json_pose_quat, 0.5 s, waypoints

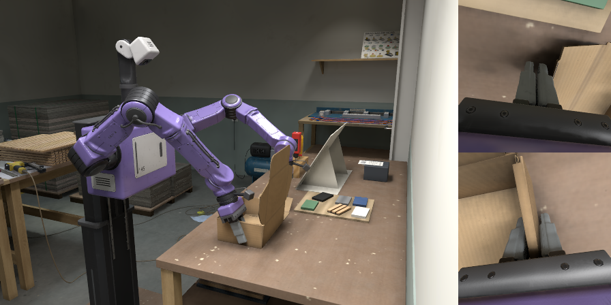R 537 -83 27, 40 0 -92, 0 -100 0, 20. L 547 326 29, 0 -5 -100, -1 -100 5, 7. Base. Camera 972 -1110 574, -41 88 -23, 91 42 -1
{"right": {"position": [0.537, -0.083, 0.027], "rotation": [0.001, -0.979, 0.000, -0.202], "gripper": 0.020}, "left": {"position": [0.547, 0.326, 0.029], "rotation": [0.027, 1.000, -0.006, 0.001], "gripper": 0.007}, "base": [0.000, 0.000, 0.000]}

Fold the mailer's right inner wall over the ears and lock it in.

{"right": {"position": [0.536, -0.093, 0.017], "rotation": [-0.065, -0.976, -0.013, -0.209], "gripper": 0.033}, "left": {"position": [0.548, 0.327, 0.029], "gripper": 0.008}, "base": [-0.001, 0.000, -0.001]}
